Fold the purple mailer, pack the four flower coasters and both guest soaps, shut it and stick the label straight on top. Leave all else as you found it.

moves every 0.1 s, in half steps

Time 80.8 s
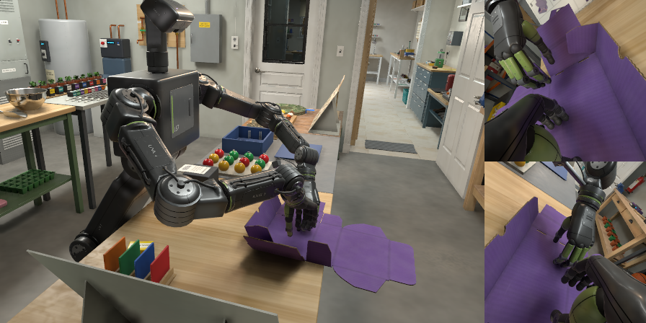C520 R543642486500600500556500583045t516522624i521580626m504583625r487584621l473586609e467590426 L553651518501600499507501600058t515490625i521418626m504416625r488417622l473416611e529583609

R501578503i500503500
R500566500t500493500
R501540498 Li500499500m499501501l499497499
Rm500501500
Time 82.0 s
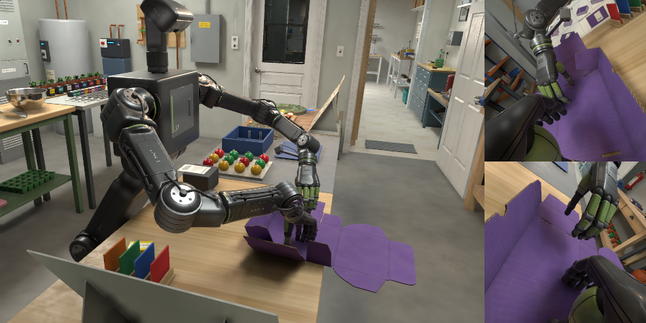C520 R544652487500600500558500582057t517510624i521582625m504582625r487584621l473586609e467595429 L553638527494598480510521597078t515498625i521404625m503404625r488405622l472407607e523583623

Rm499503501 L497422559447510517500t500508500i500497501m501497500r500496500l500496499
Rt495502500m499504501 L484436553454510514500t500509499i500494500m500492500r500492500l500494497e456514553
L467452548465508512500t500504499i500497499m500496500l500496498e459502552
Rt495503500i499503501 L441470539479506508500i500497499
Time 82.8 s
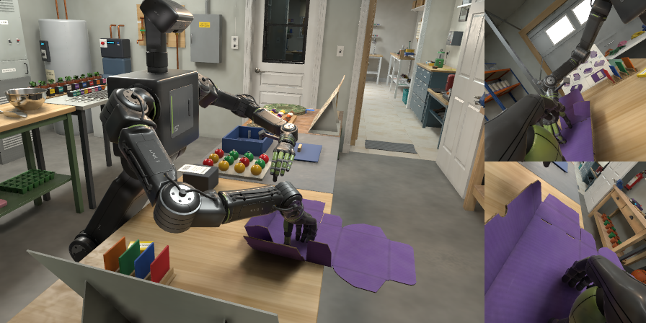C520 R543652487500600500558500582058t516510625i521583626m504583625r487584621l473586609e467595429 L530622546481582446513556582096t515510624i521396625m504397625r488396622l472398603e501582649

Rt494503500
L502500497
Rt494503499
hold
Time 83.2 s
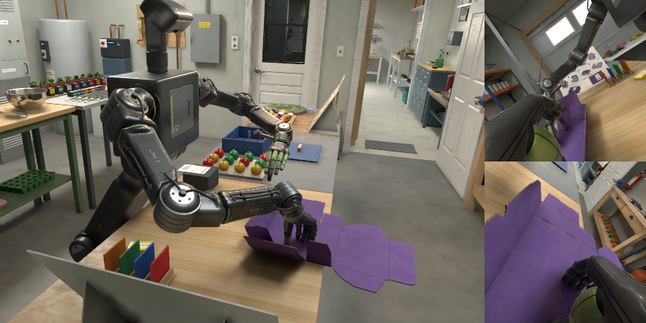C520 R543652487500600500558500582058t516510625i521583626m504583625r487584621l473586609e467595429 L527622547480582446513557581096t515510624i521396625m504397625r488396622l472398603e500581650

hold
L504502498
Rt494504500m500504501 L508504495
Ri500502500
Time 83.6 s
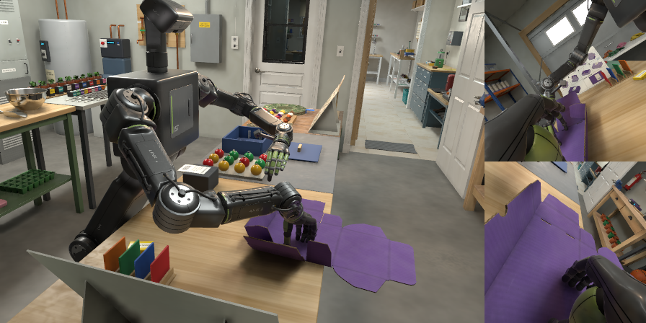C520 R543652487501600501558499581058t516510624i521584626m504583625r487584621l473586609e467595429 L528622547480582446513557581096t515510624i521396625m504397625r488396622l472398603e500581650

Rt493504500
Ri501501499 L502500497
Rt493504500
Ri501501500
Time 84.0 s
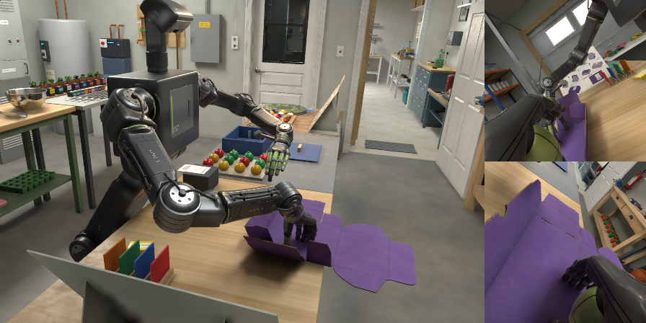C520 R543652487500600500558500581059t516510624i522585625m504583625r487584621l473586609e467595429 L528622547480582446513557582096t515510624i521396625m504397625r488396622l472398603e500581650

Ri500499501
Rt493505500 Le492518498
Ri499498500e495504501 Le485534493
Ri499498500m501505502 Le482540491
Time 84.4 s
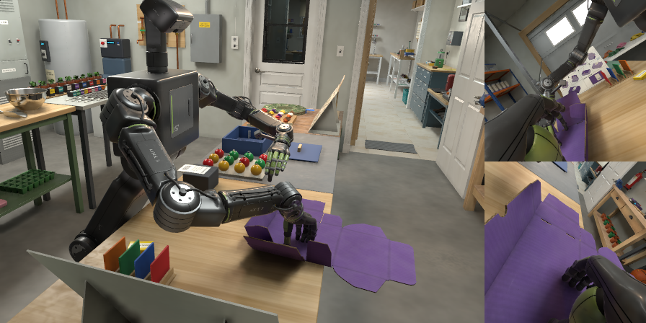C520 R543652487500600500558500581059t515510624i521585625m504583625r487584621l473586609e467595429 L528622547480582446513557581096t515510624i521396625m504397625r488396622l472398603e499585649

Rt492505500 Le482540491
Ri499497500 Le481542489
Rt492506500 Le482544484
Le479548480
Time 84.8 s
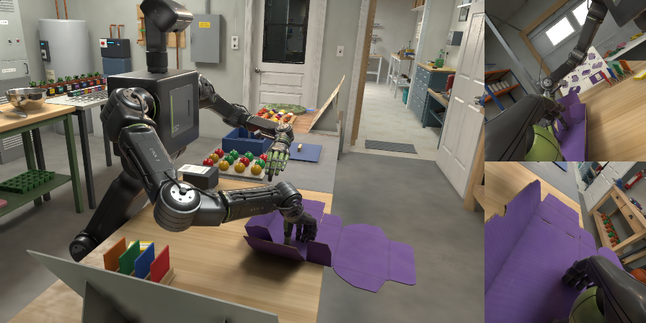C520 R543652487500600500558500581058t516510625i521583625m504583625r487584621l473586609e467594428 L528622547480582446512557581096t515510624i521396625m504397625r488396622l472398603e494594647

Le479550476
Rt492506499i500499500 Le479550473
Le478554466
Ri501499500 Le477556460
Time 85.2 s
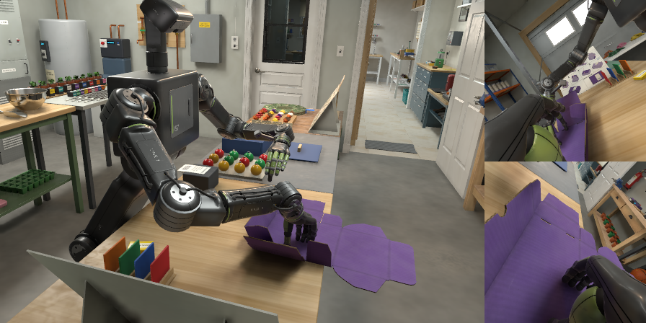C520 R543652487501600500558500581058t516510624i520582625m504583625r487584621l473586609e467594428 L528622547480582446512557581096t515510624i521396625m504396625r488396622l472398603e489605641

Le477554456
Rt491506499m500505502 L504518493e481544458
L504548489e486532468
L506568487e488524477
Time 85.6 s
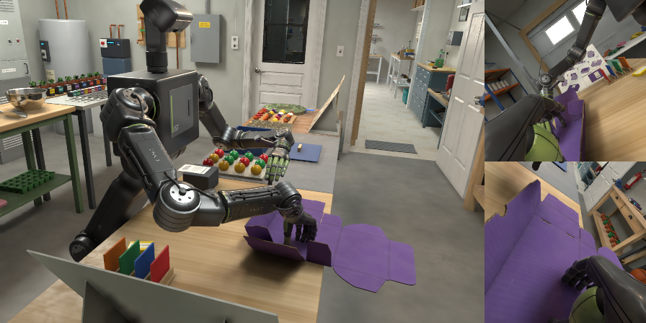C520 R543652487501600500558499581057t516510624i521582625m504583625r487584621l473586609e467594428 L528627546480582446512557581096t515510624i521396625m504396625r488396622l472398603e485615633

L506574487501502498500
L514558485
Ri500500501 L532532486
L547504484
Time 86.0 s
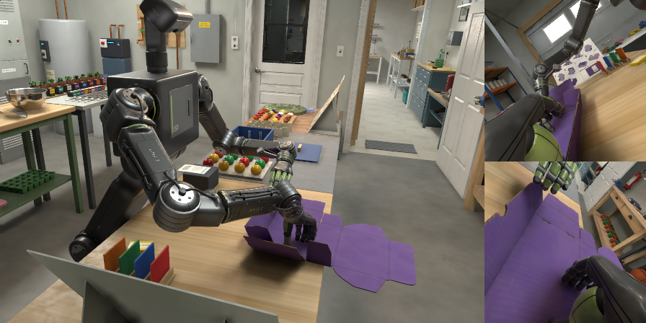C520 R543652487501600500558499581057t515510624i521582625m504583625r487584621l473586609e467594428 L531639543480582446513557581096t515510624i521396625m504396625r488396622l472398603e485618628

Rt491506499 L558486477
Ri500501500 L559480463
L552482449
Rt493505500 L536488437
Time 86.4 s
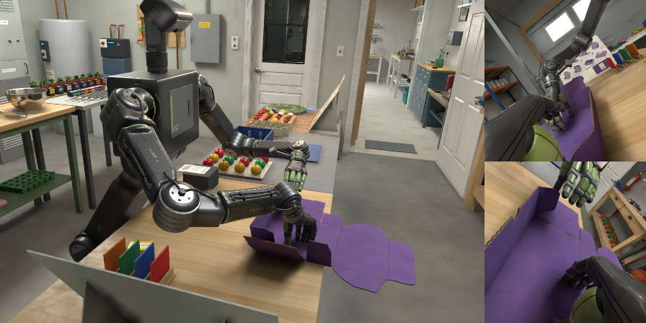C520 R543652487501600501558499581057t514511624i521582626m504583625r487584621l473586609e467594428 L542636536480582446514557581096t516510623i521396625m504396625r488396622l472398603e496618619

L519494430
L501502428500500500500t498499500
Rt494505500 L483506431
Ri500502500 L466510440t498498500
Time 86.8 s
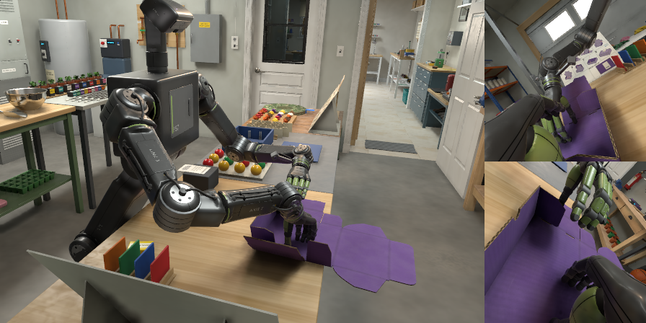C520 R543652487501600500558499581056t514511624i521582626m504583625r487584621l473586609e467594428 L541636520479582447514556582096t515511623i521396625m504396625r488396622l472398603e500619609

L453516453
Ri500502499 L449520469t500497500
L450522482
Rt495504500 L477500495t502496501
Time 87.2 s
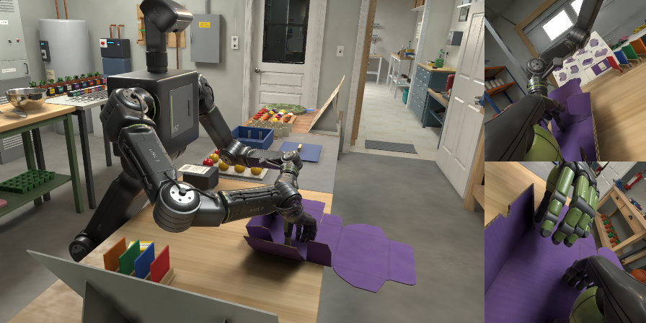C520 R543652487501600500558499581057t514512625i521584625m504583625r487584621l473586609e467594428 L531639514479582447514556581096t513509623i521396625m504396625r488396622l472398603e493623608

Ri500499500m500504501 L518464509
L544434520t502497501
Rt495503499 L547420526t502498501
L548428536t501502500
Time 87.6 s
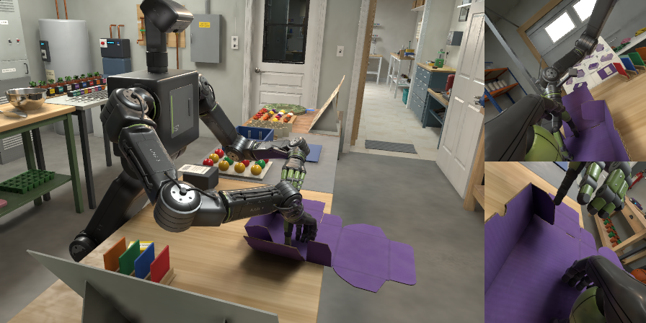C520 R543652487500600500558500581057t514511624i521583625m504583625r487584621l473586609e467594428 L538625519480582446514557581094t515506624i521396625m504396625r488396622l472398603e499619610

Rt496503500 L562450549t500504500
Rt496503500m500504502 L577472558
Ri500500501 L584484562
L588496551501492503500
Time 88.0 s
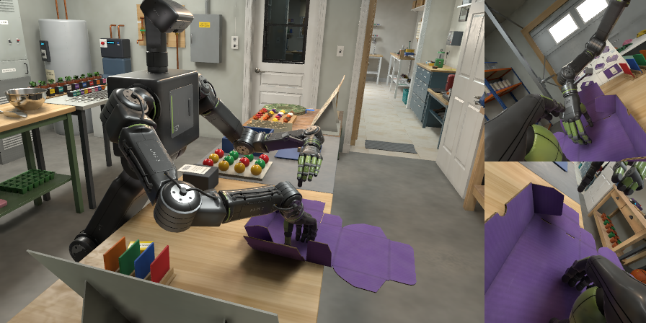C520 R544652487501600500558500582057t514511624i521583625m504583625r487584621l473586609e467594428 L552619530479582446514557581096t515510624i521396625m504396625r488396622l472398603e507612612

Rt496503500 L592512525502480508500
Rm499504502 L595522506503472511500
Rt497503500 L593526500503468511500
L593528500503468511500
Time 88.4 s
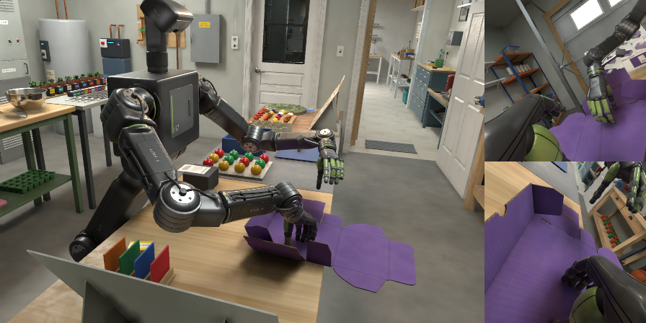C520 R544652487501600501558499582057t514511624i521582626m504583625r487584621l473586609e467594428 L575623534484581443491556582096t515510624i521396625m504396625r488396622l472398603e514608607

Ri499501500 L593528500503468511500
L587528499504468509500
L575534499503472507500
Rt498503501i500502500 L556544496501480505500
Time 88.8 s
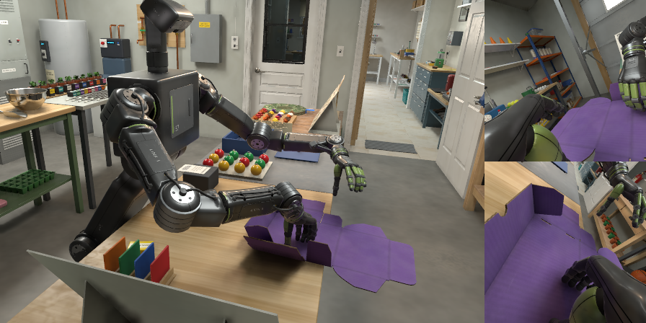C520 R544652487501600501557499582057t514511624i521582626m504583625r487584621l473586609e467594428 L592630534490580441471554579096t515510624i521396625m504396625r488396622l472398603e520602599

Rm499505502 L534558495502488504500
L517570491
Rt498503500 L507574492
L500564488501498498500
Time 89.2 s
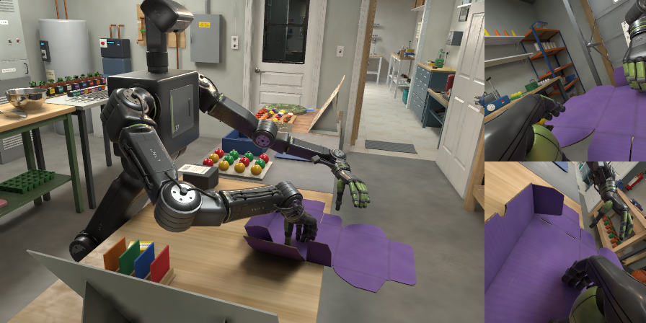C520 R544652487501600500557500582057t515511625i521583626m504582625r487584621l473586609e467594428 L595644532491581441467553578096t515510624i521396625m504396625r488396622l472398603e525597590

Ri500501499m499506501 L493550481
Rt499503500 L489534472
L488514462
Ri500499500 L487492464
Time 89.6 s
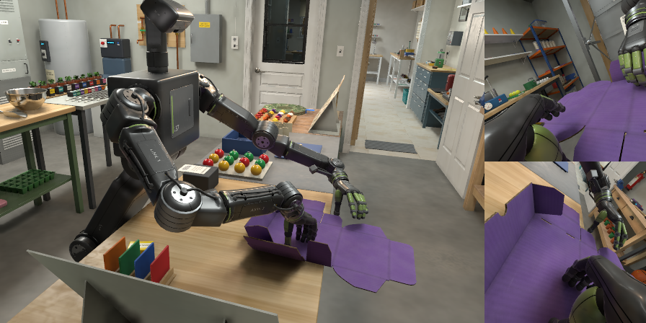C520 R544652487500600500557500582058t515511624i521584625m504583625r487584621l473586609e467594429 L593650527492581442467553578096t515510624i521396625m504396625r488396622l472398603e525597585

L485468475500502500500
Rt499503500 L479450480500504500500
L471444475503510495500t506495502
Ri500500501 L464444467507518488500t507494502
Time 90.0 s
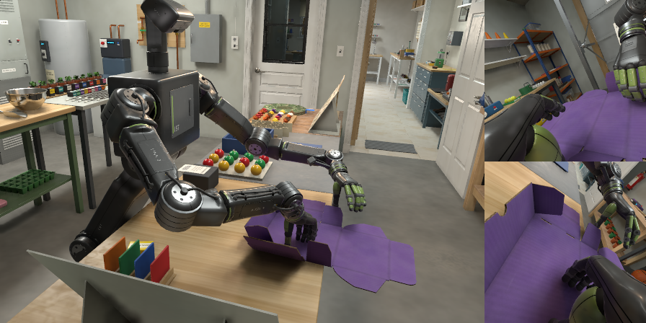C520 R544652487500600500557500582058t515510624i521583625m504582625r487584621l473586609e467594429 L588640522491583444474552581096t513511623i521396625m504396625r488396622l472398603e519606591

Rm498507502 L460450457508524486500t507495502
Ri500499501 L459460452508526486500
L458474446507528485500
Rm499506502 L458490442508528486500
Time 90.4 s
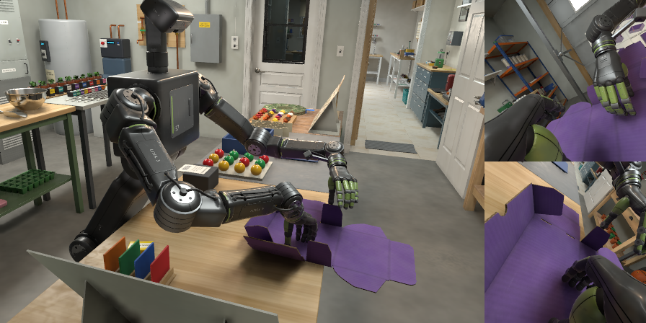C520 R544652487501600500557499582058t515511624i521584626m504583625r487584621l473586609e467594428 L579633513491587451494549587096t517509624i521396625m504396625r488396622l472398603e519606590

Rt500503500 L465506439507524488500t501499500e511486470
L473522440506522490500e513482463
Ri500498500 L482538449503514495500t500499500e507488457
L489548456501506498500t499500500
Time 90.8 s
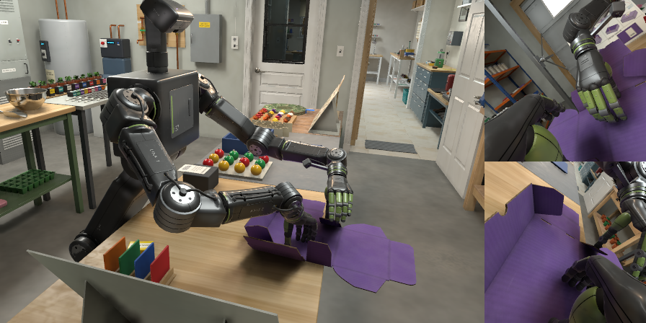C520 R544652487501600501557499582058t515511624i521584626m504584625r487584621l473586609e467594428 L572639500490589457511544589096t518509624i521396625m504396625r488396622l472398603e521603582

Rt500503501m499505502 L495548469t498500500
L498540485t497500500
L505494510499500502500
L513446533497500505500t497499500
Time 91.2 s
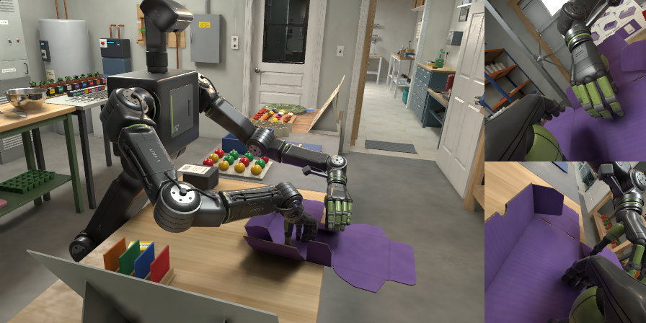C520 R544652487501600500557499582057t515511625i521583626m504584626r487584621l473586609e467594429 L573641499489589457512545589096t516509624i521396625m504396625r488396622l472398603e520602577

Ri500498499 L521422555489500510500
L521424569486500515500i500501500m500501500
Ri500499499 L515440577487500513500
Ri500502500m499505501 L505456580489500510500t500497501i500503501m500504500r500503500l500502501
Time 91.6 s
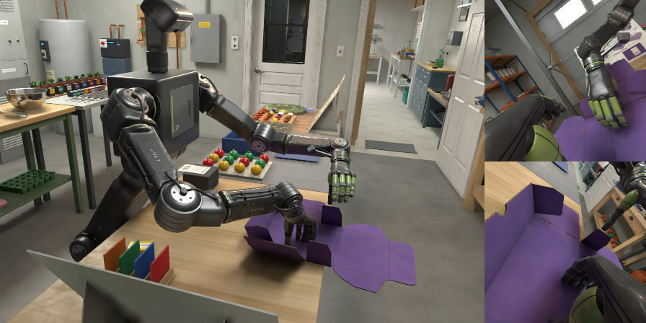C520 R544652487501600500557499582056t516511625i521581625m504583626r487584621l473586609e467594429 L576626514482584449507553584096t514509624i521398625m504397625r488396622l472398603e522600587

Rt499503500 L492480586493502508500t501493502i500503501m500501500
L479500593495502504500t500495500i500504500m500503500l500502501
L473514596497504501500t500493501i500503501r500504500l500503502
L470518596498504499500t500482502i500508502m500506501r500505500l500504502
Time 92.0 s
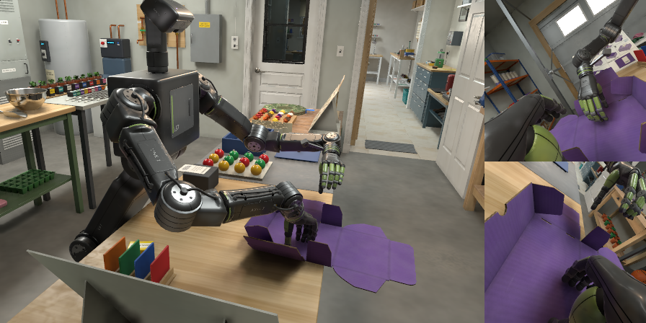C520 R544652487501600500557500582057t515511624i521583625m504583625r487584621l473586609e467594429 L571626534480582446508556582085t515501625i521401626m504400625r488401622l472401605e518605602

L471518595499504497500t500498499i500503499m500505500l500502501
L470518596501504498500i500506499m500505500r500504500l500505502
L470518596500506500500t500506498i500502498m500504499r500504500
Rm499504502 L470518596500506500500t500498499m500505500r500504500l500505502
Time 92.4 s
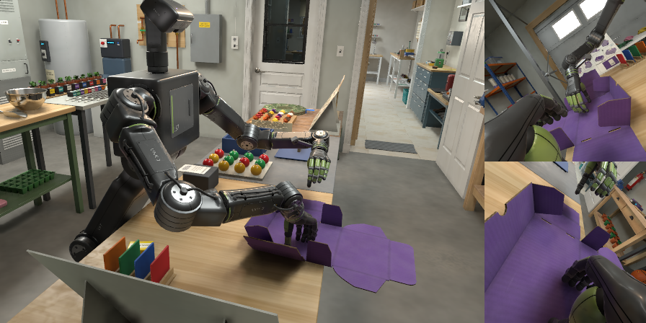C520 R544652487501600500557500582057t515511624i521583625m504583625r487584621l473586609e467594429 L565630556479582446511556582076t515499624i521408626m504407625r488406622l473409609e510608616

Ri500501501 L471518595498504499500i500504500m500505500r500504500
L471518590499504497500t500493500m500502500r500504500
Rt499502501 L482512557t501482500i500510500m500505500
L496504519t500500501i500501500m500502500
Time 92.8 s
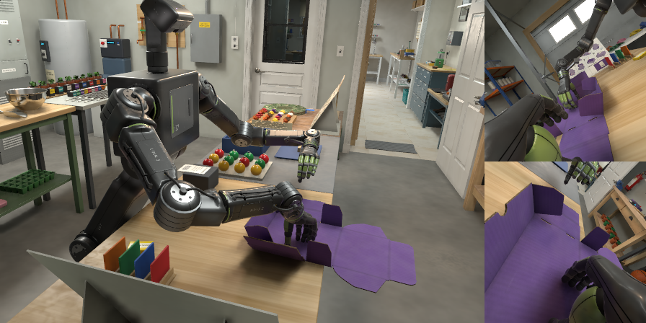C520 R544652487501600500557499582057t515511624i521582626m504583625r487584621l473586609e467594428 L560633571480582446513557581063t515490624i521413626m504411625r488410622l473410609e503608626

Lt500504500
hold
Rt500502500i500502500
hold
R499520495500504500500i500499499m500501500 L500504500499500502500t500499500i500501500r500502500
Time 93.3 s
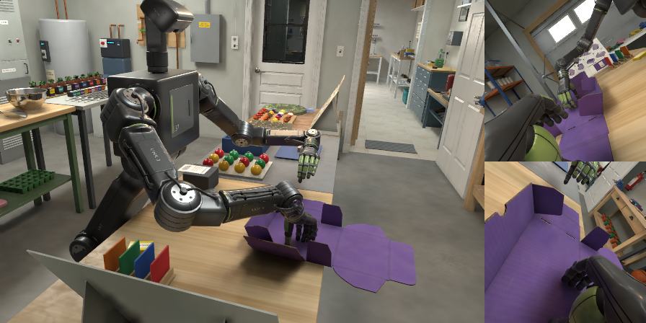C520 R544652487501600500557500582057t515511625i521582626m504583626r487584621l473586609e467594429 L560633571480582446514557581067t515494624i521412626m504412625r488411622l473410609e504608625

R512490491501512498500t500507499i500496499m500498499 L497514501493500503500t500499500
R542468485504524493500t500509499 L496520502490500505500t500497500m500501500r500502500l500501500
R577462485508540486500t499498500i500502500m500499500 L493522503488500504500t500490500i500504500m500503500
R594470484510552483500 L491520506489500503500t500497500i500501500m500501500r500502500l500502500
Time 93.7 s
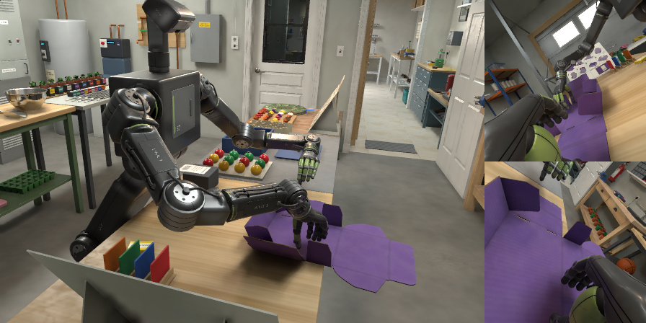C520 R553648485505600502571495570049t515517624i521579625m504582625r487584621l472586609e469594429 L560637572477577441512562577062t515491624i521414626m504413625r488413622l473413610e503609624

R596476483510556483500t500494500 L491520506491500504500t501488500i500507500m500504500
R599478483509558482500m500501500 L491522506491500504500t500503500i500501500m500502500r500502500l499500500
R602480482509556482500 L492522505488500504500l499497499
R599482483509554482500 L493522503488500504500t499505500i500499500m500501500r500502500l499498499
